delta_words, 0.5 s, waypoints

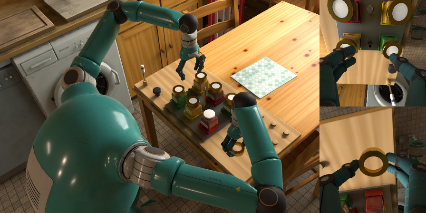R 183 913 628, 0 100 1, -88 0 -48, 46, tips 0 -32 145, 12 31 147, -12 31 146. L 38 822 956, 0 100 0, -80 0 -60, 62, tips 0 40 145, 12 -39 146, -12 -40 147. Base. Camera 1747, -8 73 68, 99 11 0

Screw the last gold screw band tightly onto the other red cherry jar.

R left 54 up 51 away 99 ccw 46 close 15t500520494i500483496m500484496 L left 113 up 1 away 67 ccw 13 tipleft 1 open 1t500501500i500500500m500499500 B500500500
